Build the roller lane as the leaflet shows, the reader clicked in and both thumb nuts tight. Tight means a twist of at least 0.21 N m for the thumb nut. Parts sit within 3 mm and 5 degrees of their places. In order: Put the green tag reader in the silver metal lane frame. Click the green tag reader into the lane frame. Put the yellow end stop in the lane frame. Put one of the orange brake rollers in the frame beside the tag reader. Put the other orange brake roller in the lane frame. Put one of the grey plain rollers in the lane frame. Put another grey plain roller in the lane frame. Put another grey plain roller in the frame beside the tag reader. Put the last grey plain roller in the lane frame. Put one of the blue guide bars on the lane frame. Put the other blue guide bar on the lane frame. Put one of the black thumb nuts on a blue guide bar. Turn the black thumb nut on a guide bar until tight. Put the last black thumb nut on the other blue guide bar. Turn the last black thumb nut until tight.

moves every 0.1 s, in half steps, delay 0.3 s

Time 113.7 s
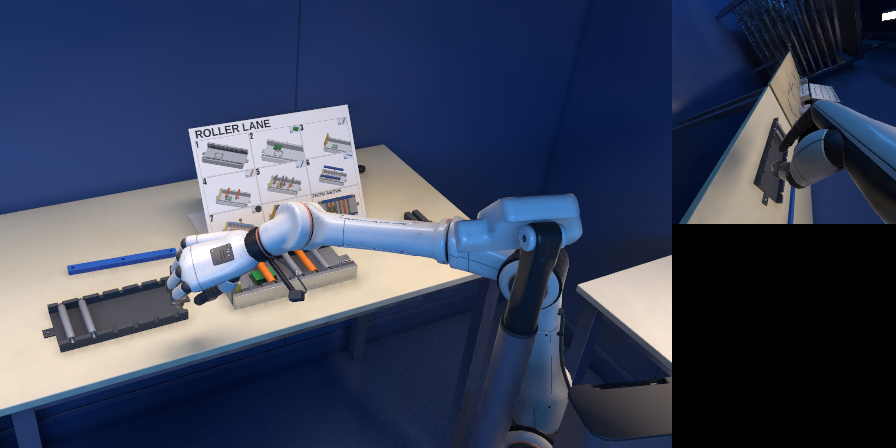C533 R443736534461584539414481453008t521546677i522587678m509562605r486557594l469556584e593676492

B519558500
B518555500
B516550500
B514542500
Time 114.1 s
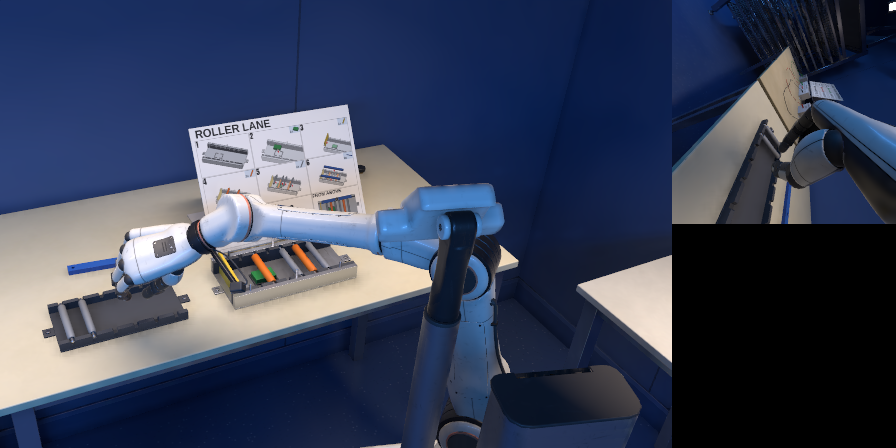C533 R416737538462584538413482453008t521546677i522587678m509562605r486557594l469556584e567676495

B511533500
B507521500
B503509500
hold
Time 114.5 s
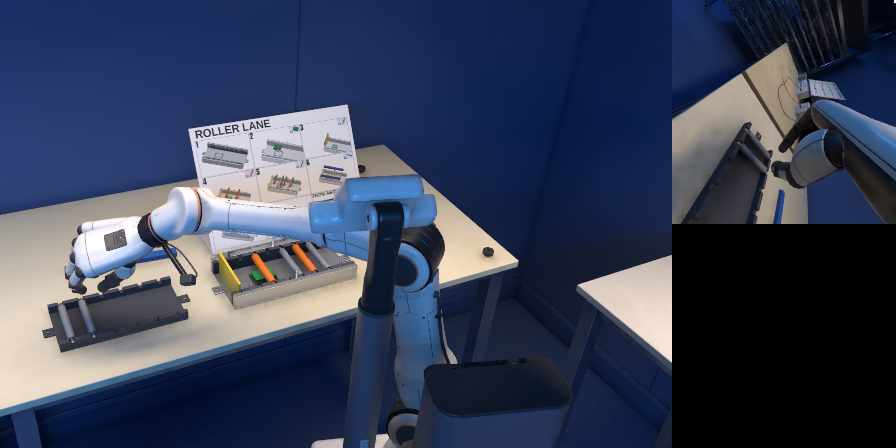C533 R395736541462584538413482453008t521546677i522587678m509562605r486557594l469556584e544676498

hold
hold
hold
R499514503
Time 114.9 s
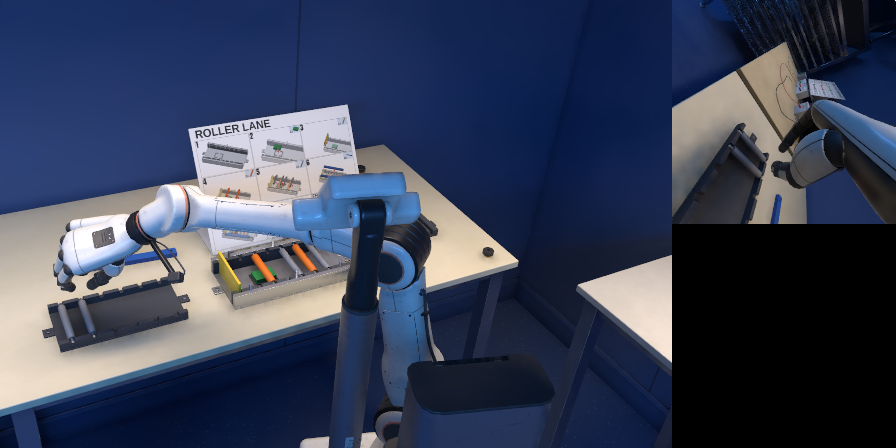C533 R391736541462584538413482453008t521546677i522587678m509562605r486557594l469556584e538676499

R498530505
R499540503499500503500
R501538502
R503538501
